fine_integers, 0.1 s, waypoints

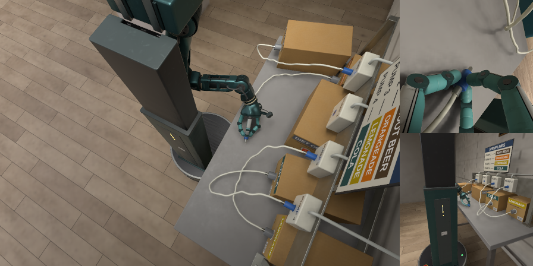R 12 -288 26, -75 -23 -61, -55 74 39, 13, tips 0 -18 151, 8 5 147, -15 9 152. Base. Camera -337 -364 1028, 24 26 -94, 50 -86 -11
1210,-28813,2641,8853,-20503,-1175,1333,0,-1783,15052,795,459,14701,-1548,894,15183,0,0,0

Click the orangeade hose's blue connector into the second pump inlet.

1153,-28756,5801,8908,-20511,-1121,37,0,-783,14552,495,359,14602,42,-201,14188,1,0,4
